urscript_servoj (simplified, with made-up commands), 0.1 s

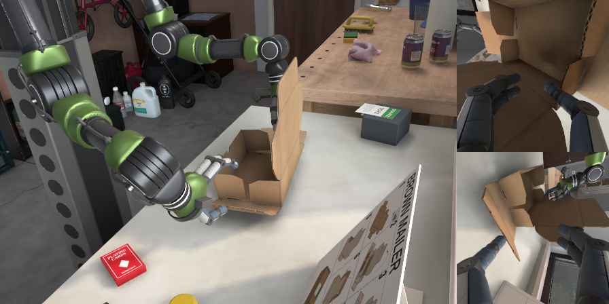R joints 25 17 71 28 -95 -102, 561 -248 139, 19 91 -36, 7 36 93, 83, tips 0 -54 145, 12 47 147, -12 47 147. L joints -1 10 84 8 -82 -80, 579 97 103, 25 -73 -63, 2 66 -75, 38, tips 0 27 145, 12 -28 146, -12 -28 146. Torso joints 735. Base. Camera 881 -861 607, -39 78 -49, 91 40 -8
right: servoj([0.4288, 0.3053, 1.2455, 0.4883, -1.6581, -1.7789])
right: rq_move(86)
right: set_thumb([0.000, -0.054, 0.145])
right: set_index([0.012, 0.047, 0.147])
right: set_middle([-0.012, 0.047, 0.147])
left: servoj([-0.0093, 0.1663, 1.4645, 0.1418, -1.4246, -1.3971])
left: rq_move(178)
left: set_thumb([0.000, 0.027, 0.145])
left: set_index([0.012, -0.028, 0.146])
left: set_middle([-0.012, -0.028, 0.146])
set_torso([0.735])
set_base([0.000, 0.000, 0.0000])

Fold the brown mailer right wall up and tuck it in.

right: servoj([0.4639, 0.4124, 0.9582, 0.4594, -1.5341, -1.9283])
right: rq_move(75)
right: set_index([0.012, 0.052, 0.147])
right: set_middle([-0.012, 0.052, 0.147])
left: servoj([0.0049, 0.1744, 1.4075, 0.1692, -1.3849, -1.4238])
left: rq_move(108)
left: set_thumb([0.000, 0.062, 0.145])
set_torso([0.733])
set_base([0.000, 0.000, -0.0001])
